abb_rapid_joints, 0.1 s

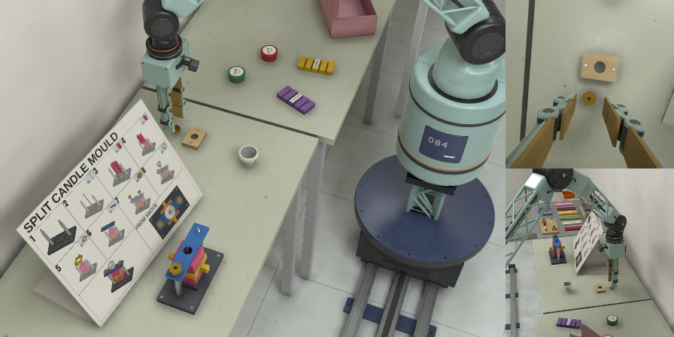R joints 59 42 93 0 44 -149, 457 -712 58, 0 0 -100, 100 0 0, 48. Torso joints 25. Base. Camera 1635 -8 1419, -61 -24 -76, -37 93 0
MoveAbsJ [59.1,42.4,93.4,0.2,44.3,-149.5], vmax, fine, tool0;
g_MoveTo 48.1;
Set_torso [25.1];
Set_base [0.0,0.0,0.0];

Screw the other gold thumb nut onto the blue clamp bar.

MoveAbsJ [59.0,43.4,94.3,0.2,42.3,-149.4], vmax, fine, tool0;
Set_base [0.1,0.0,0.0];
